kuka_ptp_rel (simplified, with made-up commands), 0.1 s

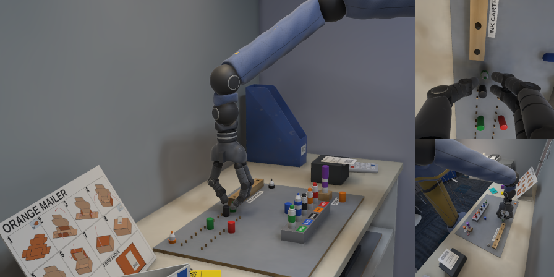R joints 93 42 -122 85 -61 7 -29, 808 -374 57, -5 2 -100, -95 29 5, 24, tips 0 -24 177, 15 23 178, -15 23 178. Torso joints 886. Base. Camera 586 1161 603, 18 -96 -23, -98 -18 -3

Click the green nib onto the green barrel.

PTP_REL {A1 -0.42, A2 -0.13, A3 0.00, A4 -0.30, A5 0.29, A6 -0.14, A7 -0.11}
GRIP(19.4)
